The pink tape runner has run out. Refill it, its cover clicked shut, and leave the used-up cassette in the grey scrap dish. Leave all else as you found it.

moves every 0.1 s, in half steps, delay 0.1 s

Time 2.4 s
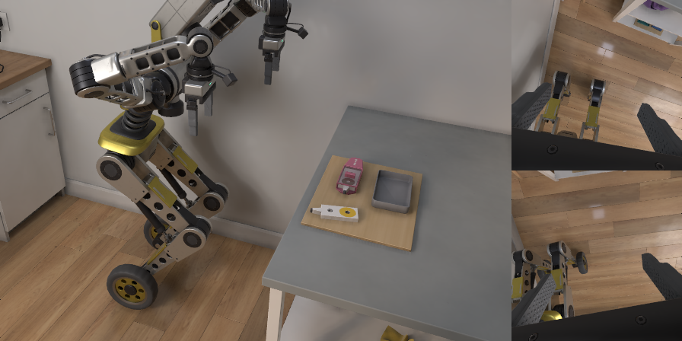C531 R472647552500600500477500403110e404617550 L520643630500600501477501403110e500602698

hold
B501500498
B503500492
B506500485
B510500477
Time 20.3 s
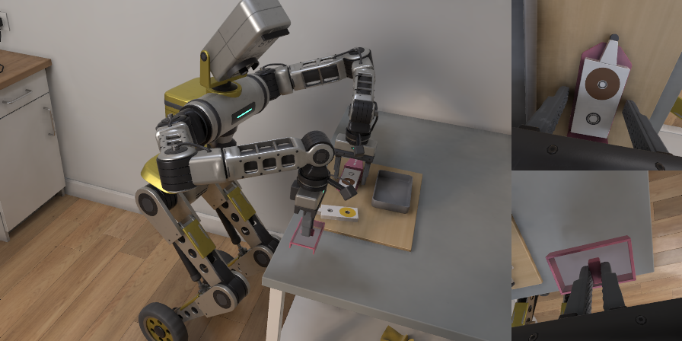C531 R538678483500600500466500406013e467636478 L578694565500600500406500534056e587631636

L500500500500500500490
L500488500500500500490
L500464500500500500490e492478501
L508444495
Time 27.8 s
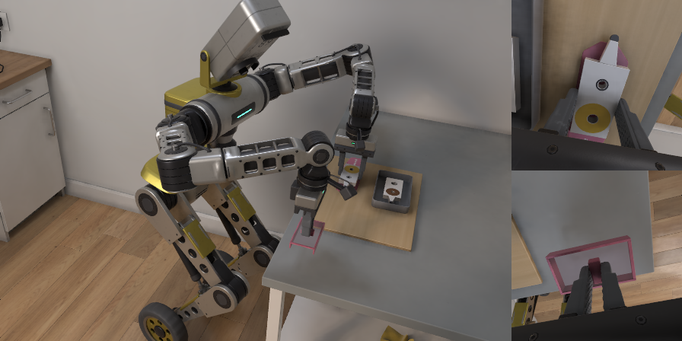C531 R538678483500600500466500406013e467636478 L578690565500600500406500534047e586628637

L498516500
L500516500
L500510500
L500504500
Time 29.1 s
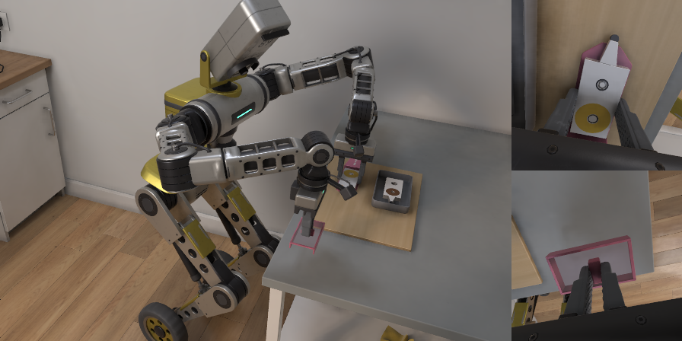C531 R538678483500600500466500406013e467636478 L578694565500600500406500534048e587630636

hold
R505500508 L500490500
R514498529 L500464500
R526498554 L509444511
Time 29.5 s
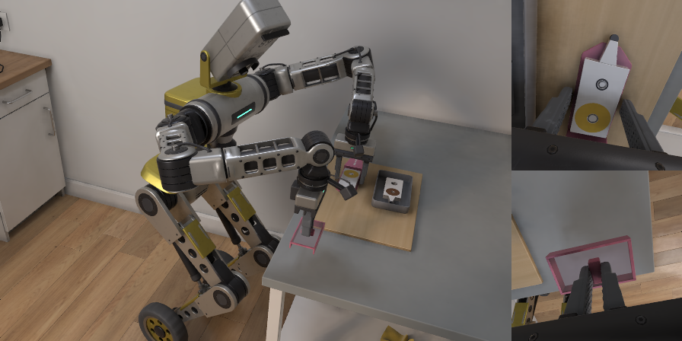C531 R538678484500600500466500406013e468636478 L578693565500600500406500534062e587629636

R538498580 L529438542500500500503
R547500595 L547444571500500500504e495488575
R551498601500500498500 L558462588e494498589
R549498601 L565476594500500500503e492512591
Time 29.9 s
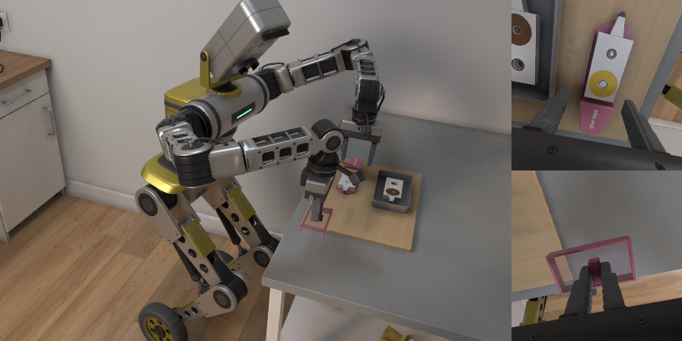C531 R546678500500600500466500406013e478634481 L583680574500600500406500534066e586626646

R549498601 L567482598e488516587
R549498601 L560482590
R547498599e572484551 L545486569
R547500599e568484557 L529492544
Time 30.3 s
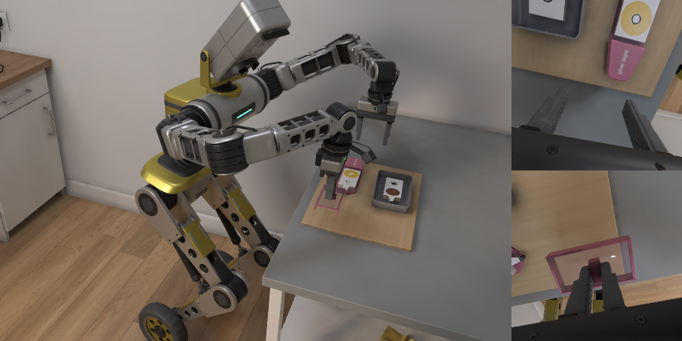C531 R557678523500600499466500406013e493630489 L597675595500600499406500534069e583629665

R549500599 L515496521
R549498599
R549498599
R547502595
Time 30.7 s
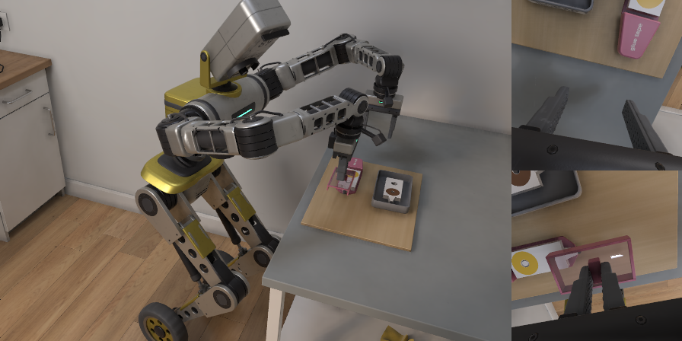C531 R568678545500600500466500406013e509628504 L601674601500600500406500534069e582631670

R540510583
R530520562
R516532531
R505534508
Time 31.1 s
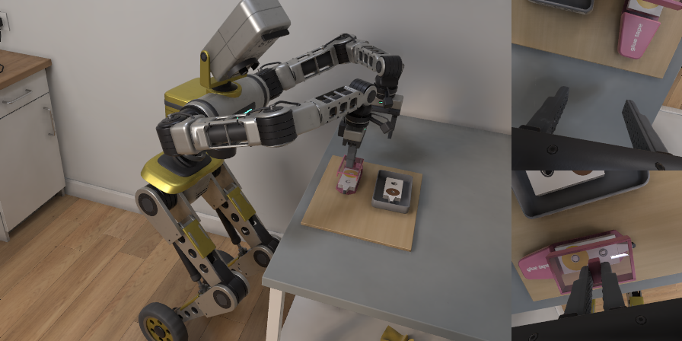C531 R576680563500600499466500406013e519629519 L601674601500600500406500534069e582631669

R500520500
hold
hold
R500504498
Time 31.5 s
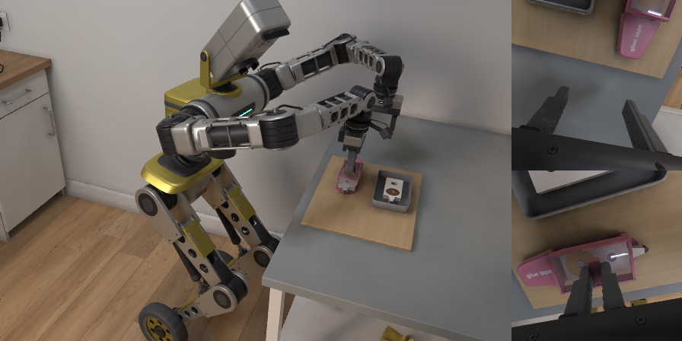C531 R577684564501600500466500406013e520632519 L601674601500600500406500534069e582631669

R500510498
R500518498500502500500
R500524498
R500524500
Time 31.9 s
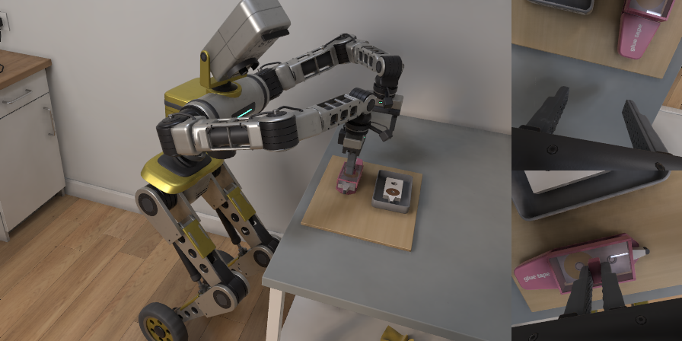C531 R577687564501600500466500406013e520633519 L601674601500600500406500534069e582631669

R500520500e502500502
R500522500e502504500
R500530500e504512500
R500530500
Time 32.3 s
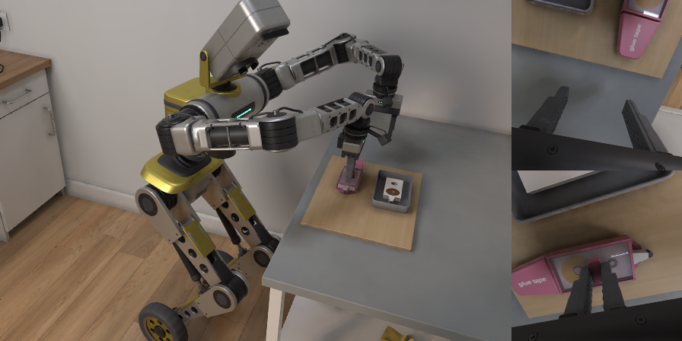C531 R577689564501600500465500406013e520633519 L601674601501600500406501534069e582630669

hold
R500530500
hold
R500528500
R500516500
R500502500498498502527
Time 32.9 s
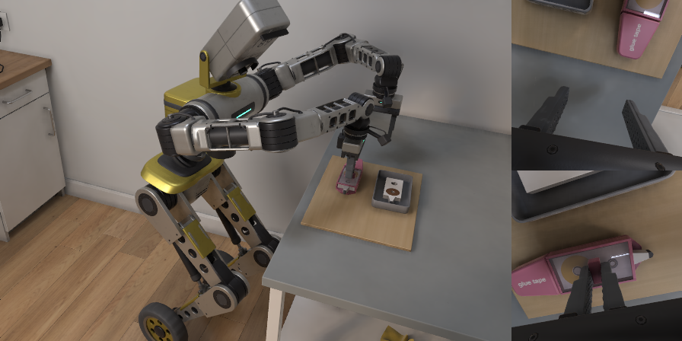C531 R577689564502600500465500406013e520633519 L601674601501600500406501534069e582631669

R500500500
R500500500500500502500
hold
hold
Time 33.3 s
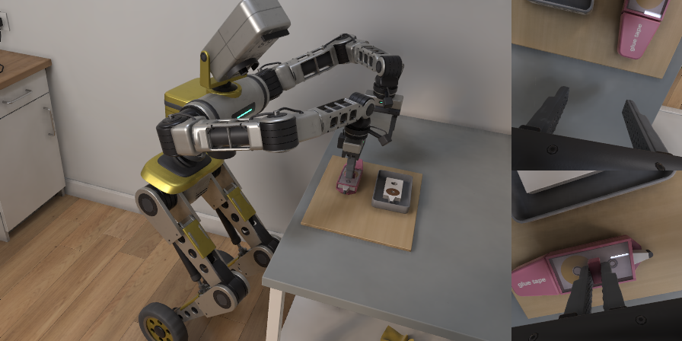C531 R577689564501600500466500406018e521633519 L601674601500600500406500534069e582631669

hold
R500494500
R500470500
R500440496500500500518
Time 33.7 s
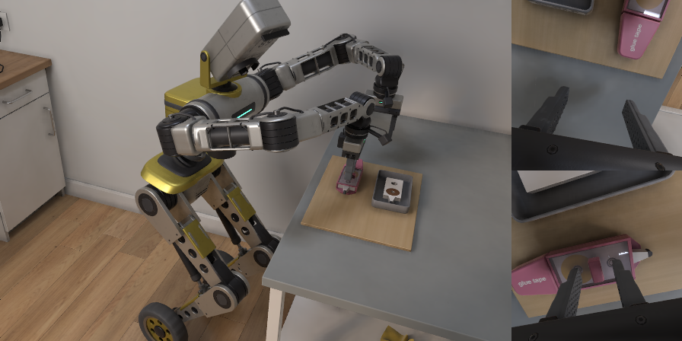C531 R577688564500600499466500406040e521633519 L601674600500600500406500534069e582631669

R492416478
R485404461500500500512
R483420457
R486446465
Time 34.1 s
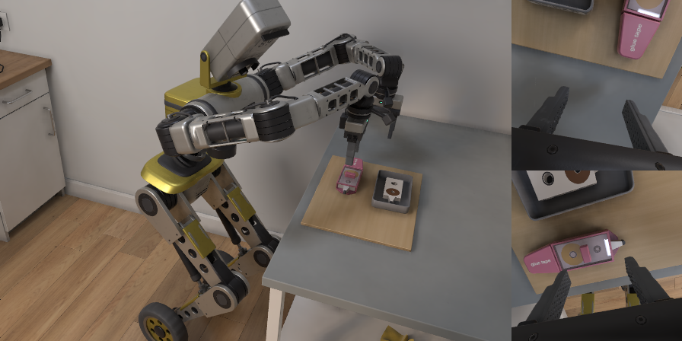C531 R575669558501600500465500406070e517626518 L601674601500600500406500534069e582631669

R493474480 L500500500
R498492494
hold
hold
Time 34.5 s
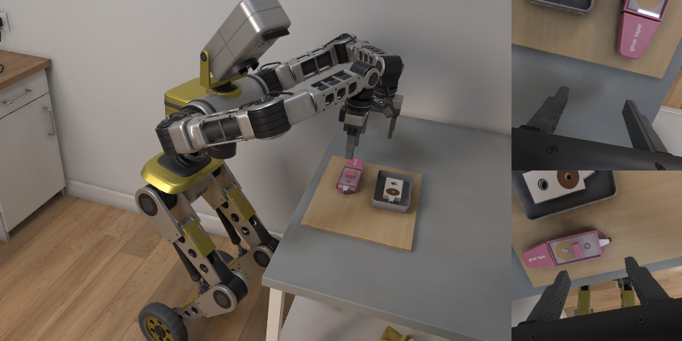C531 R573664555500600500466500406070e514623516 L601674601500600500406500534069e582631669

hold
hold
hold
hold
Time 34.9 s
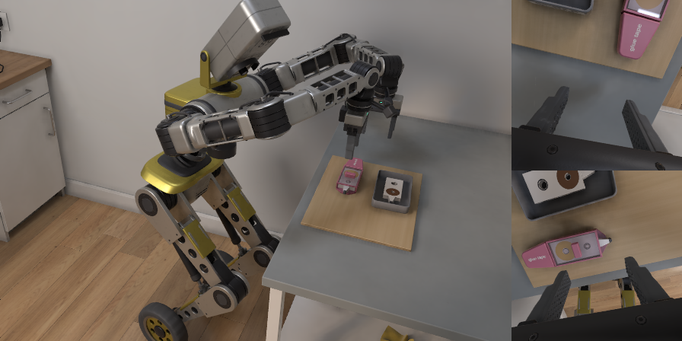C531 R573664555500600499466500406070e514623516 L601674601500600500406500534069e582631669

hold
hold
hold
hold
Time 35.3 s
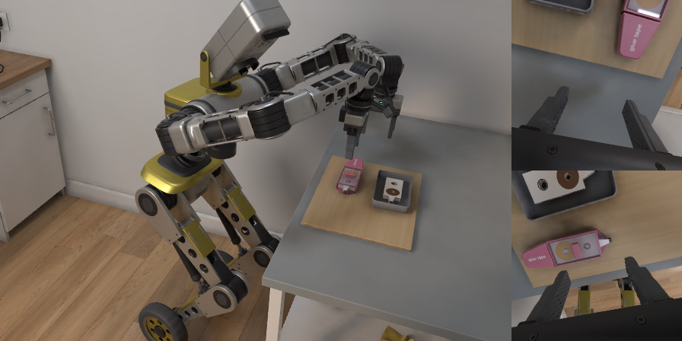C531 R573664555500600499466500406070e514623516 L601674601500600500406500534069e582631669

done
